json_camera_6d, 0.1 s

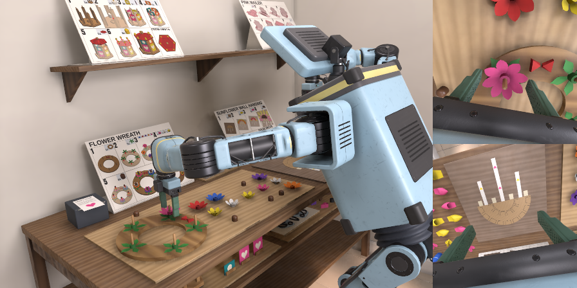R 449 -167 1749, 6 96 26, -69 23 -69, 110. L -163 227 1312, 6 96 26, 58 18 -80, 78. Base. Camera 600, -6 -96 -26
{"right": {"position": [0.449, -0.167, 1.749], "rotation": [0.720, 0.134, -0.681, -0.691, 0.228, -0.685], "gripper": 0.110}, "left": {"position": [-0.163, 0.227, 1.312], "rotation": [0.816, -0.199, 0.543, 0.575, 0.177, -0.799], "gripper": 0.078}, "base": [0.000, 0.000, 0.000]}

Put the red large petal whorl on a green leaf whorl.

{"right": {"position": [0.448, -0.167, 1.749], "rotation": [0.720, 0.134, -0.681, -0.692, 0.228, -0.686], "gripper": 0.110}, "left": {"position": [-0.164, 0.220, 1.309], "rotation": [0.815, -0.200, 0.543, 0.575, 0.177, -0.799], "gripper": 0.083}, "base": [0.000, 0.000, 0.000]}
